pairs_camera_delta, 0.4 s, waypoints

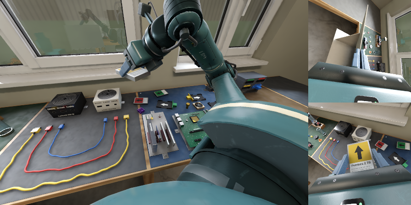R -73 -112 346, -58 20 79, 65 -47 60, 69. L -550 198 -212, -68 29 68, -2 -93 38, 2. Base. Head -42 38. Camera 463, 0 -79 -62

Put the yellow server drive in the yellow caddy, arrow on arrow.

R: position x=+81 y=-52 z=+67 rotation rx=+0.3 ry=+20.3 rz=+15.9 grip=-9 | L: position x=+0 y=-1 z=-1 rotation rx=+0.3 ry=+0.0 rz=+0.0 grip=-2
